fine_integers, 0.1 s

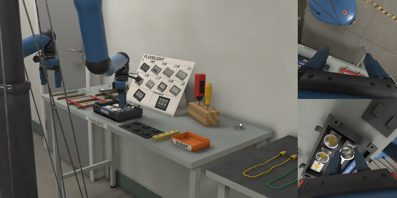R 471 -54 72, 1 -1 -100, -87 -49 0, 36. L 251 208 182, 0 0 -100, 0 100 0, 94. Base. Camera -870 -1159 557, 79 56 -26, 58 -82 0
47137,-5382,7189,27065,-15862,164,3552,25105,20847,18208,13,31407,27,9400,0,0,0

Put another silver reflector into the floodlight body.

47145,-5380,6362,27080,-15867,189,2741,25094,20860,18225,13,31409,29,9400,2,-7,-1
